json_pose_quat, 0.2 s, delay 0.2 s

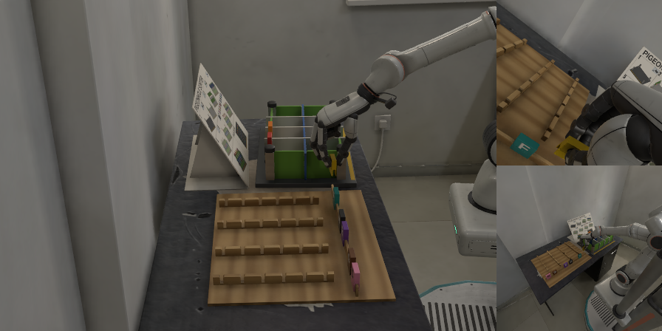R 528 50 128, 7 1 -100, 98 17 7, 8, tips 21 51 177, 34 80 179, 9 82 178, -14 59 81, -31 59 73. Base. Camera 462 1778 941, 16 -89 -43, -99 -16 -3
{"arm": {"position": [0.528, 0.050, 0.128], "rotation": [0.021, 0.645, 0.764, 0.026], "gripper": 0.008, "thumb": [0.021, 0.051, 0.177], "index": [0.034, 0.080, 0.179], "middle": [0.009, 0.082, 0.178], "ring": [-0.014, 0.059, 0.081], "little": [-0.031, 0.059, 0.073]}, "base": [0.000, 0.000, 0.000]}

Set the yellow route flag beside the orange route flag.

{"arm": {"position": [0.572, -0.014, 0.166], "rotation": [0.022, 0.653, 0.757, 0.026], "gripper": 0.000, "thumb": [0.023, 0.065, 0.173], "index": [0.033, 0.072, 0.176], "middle": [0.009, 0.076, 0.175], "ring": [-0.015, 0.062, 0.079], "little": [-0.031, 0.060, 0.072]}}
